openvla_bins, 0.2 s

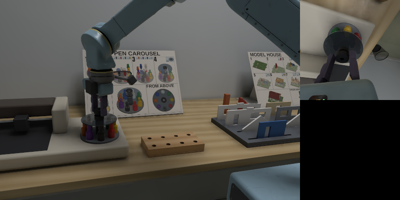R -136 32 678, -3 96 29, 68 23 -70, 38. Camera 358, 4 -96 -29

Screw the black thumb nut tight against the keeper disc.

132 127 132 129 49 104 134
